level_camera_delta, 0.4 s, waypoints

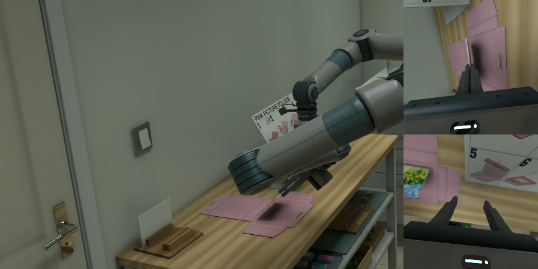R 300 702 1920, 0 100 -1, 52 1 85, 74. L 185 712 1732, -55 67 50, 58 74 -36, 2. Base. Camera 794, -3 28 96, 99 11 0

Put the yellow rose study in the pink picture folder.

R499500499500500500500 L504502500501500501499 B500500500
